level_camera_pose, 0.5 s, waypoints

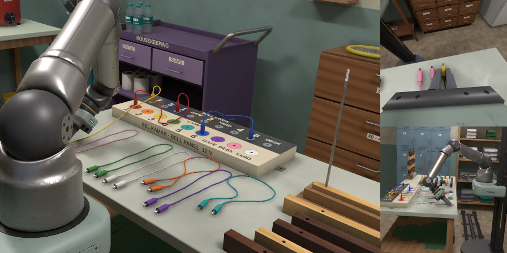R -345 557 1201, -55 68 -49, -66 1 75, 11. Camera 573, 2 37 93, 100 -6 0
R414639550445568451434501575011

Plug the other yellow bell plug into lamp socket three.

R423616557467588465428500569000
